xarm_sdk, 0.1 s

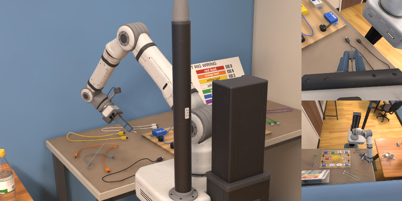R 451 90 956, -62 -48 -62, -76 57 31, 14. Base. Camera -1044 737 1576, 85 -43 -29, -46 -89 -3
arm.set_servo_cartesian([451.0, 89.6, 956.4, 153.5, -45.8, -107.4])
arm.set_gripper_position(106)
base.move(0.0, 0.0, 0.0)

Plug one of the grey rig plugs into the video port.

arm.set_servo_cartesian([461.2, 36.2, 977.6, 144.8, -35.5, -104.3])
arm.set_gripper_position(0)
